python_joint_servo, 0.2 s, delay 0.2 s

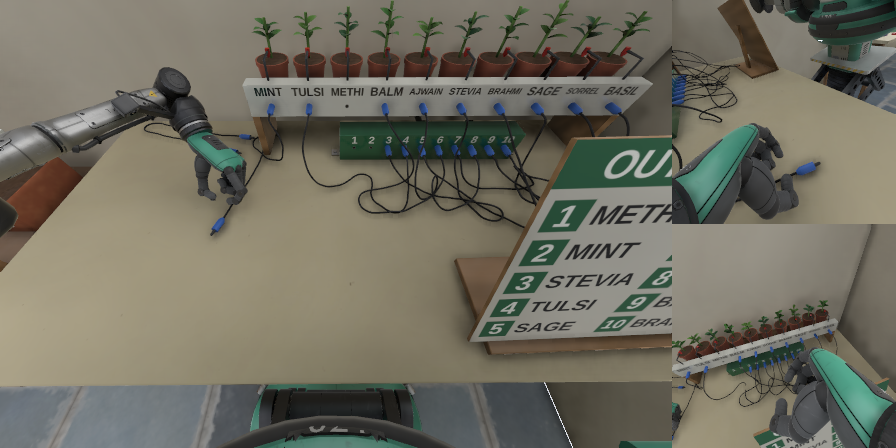R joints 97 82 -19 119 -75 107 -90, 365 -289 426, 21 61 -76, 83 -52 -20, 14, tips 17 26 106, 17 68 108, 6 43 74, -10 41 66, -22 39 60. L joints 91 42 -87 62 -54 105 107, 482 238 37, -48 14 -86, 28 96 0, 14, tips 17 -27 106, 17 -68 107, 6 -43 74, -10 -40 66, -21 -39 59. Torso joints 177. Base. Head 0 43. Camera 171 0 408, 57 0 -82, 0 -100 0
right.servo_j([1.688, 1.428, -0.338, 2.076, -1.313, 1.869, -1.563])
right.gripper.move(0.014)
right.move_thumb(0.017, 0.026, 0.106)
right.move_index(0.017, 0.068, 0.108)
right.move_middle(0.006, 0.043, 0.074)
right.move_ring(-0.010, 0.041, 0.066)
right.move_little(-0.022, 0.039, 0.060)
left.servo_j([1.595, 0.732, -1.524, 1.088, -0.946, 1.832, 1.873])
left.gripper.move(0.014)
left.move_thumb(0.017, -0.027, 0.106)
left.move_index(0.017, -0.068, 0.107)
left.move_middle(0.006, -0.043, 0.074)
left.move_ring(-0.010, -0.040, 0.066)
left.move_little(-0.021, -0.039, 0.059)
torso.move(0.177)
base.move(0.000, 0.000, 0.000)
head.move(0.001, 0.749)

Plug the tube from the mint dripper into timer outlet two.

right.servo_j([1.686, 1.430, -0.338, 2.075, -1.313, 1.868, -1.565])
right.move_thumb(0.017, 0.027, 0.105)
right.move_ring(-0.010, 0.040, 0.065)
right.move_little(-0.021, 0.039, 0.060)
left.servo_j([1.535, 0.859, -1.530, 1.270, -0.953, 1.741, 1.900])
left.move_middle(0.006, -0.044, 0.074)
left.move_little(-0.021, -0.040, 0.058)
